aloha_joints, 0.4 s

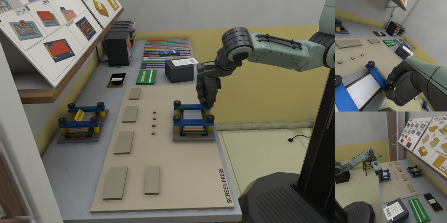R joints -2 0 107 -40 -107 84, 465 -116 73, 0 -2 -100, -7 -100 2, 13, tips 15 39 148, 31 69 149, 8 73 150, -13 52 68. Torso joints 731. Base. Camera 853 602 504, -28 -82 -50, -94 34 -3
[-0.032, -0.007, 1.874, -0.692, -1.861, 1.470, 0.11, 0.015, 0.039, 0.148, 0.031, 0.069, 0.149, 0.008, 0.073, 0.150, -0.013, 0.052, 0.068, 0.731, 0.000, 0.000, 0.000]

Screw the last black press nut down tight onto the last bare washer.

[-0.028, -0.008, 1.876, -0.690, -1.866, 1.468, 0.11, 0.015, 0.039, 0.148, 0.031, 0.070, 0.149, 0.008, 0.074, 0.149, -0.013, 0.051, 0.068, 0.731, 0.000, 0.000, -0.001]
